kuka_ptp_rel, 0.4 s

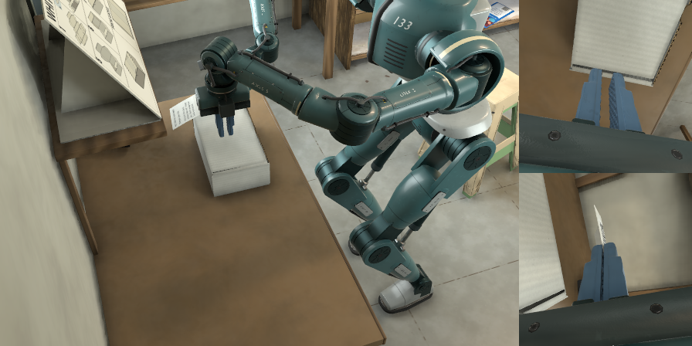R joints 87 42 -106 117 -12 -48 16, 561 -50 152, 87 46 -15, 17 0 99, 0. L joints 95 17 -80 64 89 -103 -46, 563 94 172, 1 0 -100, -100 6 -1, 10. Torso joints 326. Base. Camera 808 1133 1184, -20 -65 -74, -95 32 -3

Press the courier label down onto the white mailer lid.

R: PTP_REL {A1 -4.37, A2 -3.55, A3 -0.93, A4 6.44, A5 -5.52, A6 -7.57, A7 0.16}
L: PTP_REL {A1 -0.48, A2 -7.41, A3 -0.34, A4 -6.79, A5 -1.56, A6 1.27, A7 0.63}
SET_torso({t1 3.1})
